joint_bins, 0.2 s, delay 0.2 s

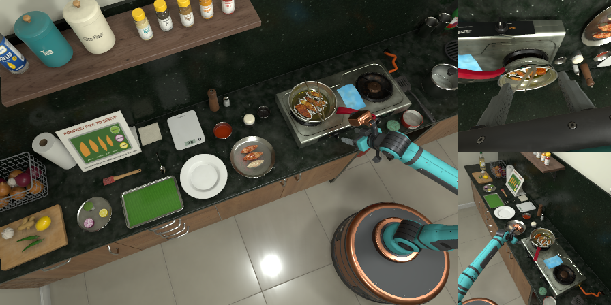R joints -41 -17 102 -15 55 23, 512 326 297, 63 26 -74, -38 93 0, 66. Base. Camera 53 914 1498, 39 -4 -92, -23 -97 -6

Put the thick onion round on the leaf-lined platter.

137 129 124 169 135 68 153 128 128 128
